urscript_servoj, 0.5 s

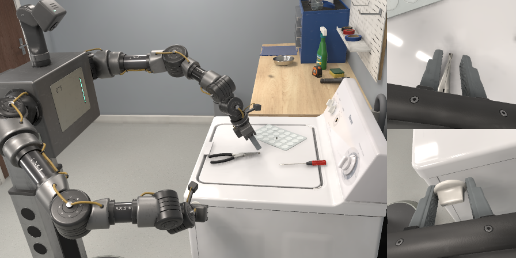R joints 56 34 -60 67 -62 26 -155, 587 -150 4, 2 86 -51, 100 -2 0, 39. L joints 93 9 -123 52 -55 -4 -22, 762 223 43, 44 16 -88, 34 -94 0, 26. Torso joints 801. Camera 855 -1113 775, -23 87 -43, 97 21 -9
servoj([0.9719, 0.5978, -1.0511, 1.1668, -1.0800, 0.4562, -2.7123]) # right
rq_move(164) # right
servoj([1.6250, 0.1545, -2.1390, 0.9083, -0.9532, -0.0750, -0.3767]) # left
rq_move(196) # left
set_torso([0.801])

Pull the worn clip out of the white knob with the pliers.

servoj([0.9710, 0.5987, -1.0502, 1.1693, -1.0796, 0.4552, -2.7112]) # right
rq_move(187) # right
servoj([1.5645, 0.1108, -2.1650, 0.7625, -0.9076, -0.0264, -0.4361]) # left
rq_move(210) # left
